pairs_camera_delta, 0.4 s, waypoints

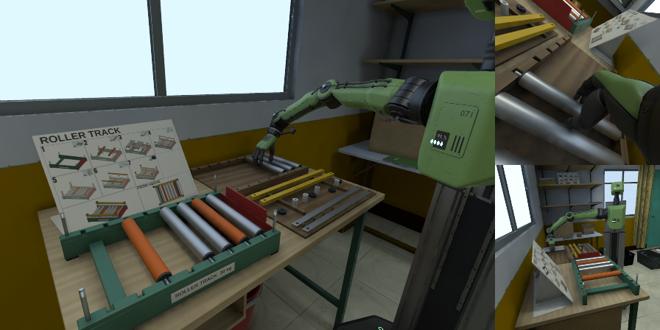R 84 -6 1224, -4 94 34, -75 20 -63, 42, tips 15 18 124, 21 75 126, 4 75 125, -13 76 122. Base. Camera 445, 4 -94 -34

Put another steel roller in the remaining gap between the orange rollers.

position x=+0 y=+4 z=+1 rotation rx=+0.1 ry=+0.1 rz=-0.3 grip=+1 thumb thumb_x=+0 thumb_y=+0 thumb_z=+0 index index_x=+0 index_y=+0 index_z=+0 middle middle_x=+0 middle_y=+0 middle_z=+0 ring ring_x=+0 ring_y=+0 ring_z=+0 | base forward=+0 left=+0 turn_left=+0.0
